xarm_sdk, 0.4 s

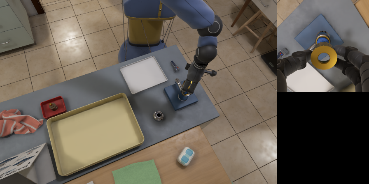R 788 144 989, 0 1 -100, 93 -37 0, 41, tips 0 -32 176, 15 31 178, -15 32 178. Camera 1245 -154 1872, -42 4 -90, 2 100 4
arm.set_servo_cartesian([787.7, 143.7, 989.1, -180.0, -0.3, 68.1])
arm.set_gripper_position(229)
arm.move_thumb(0.0, -32.1, 176.1)
arm.move_index(15.2, 31.1, 177.9)
arm.move_middle(-15.2, 31.9, 177.8)

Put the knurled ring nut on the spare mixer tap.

arm.set_servo_cartesian([787.1, 149.7, 977.7, -180.0, -0.2, 68.1])
arm.set_gripper_position(148)
arm.move_thumb(0.0, -2.0, 164.6)
arm.move_index(15.2, 7.7, 170.0)
arm.move_middle(-15.2, 9.5, 170.5)
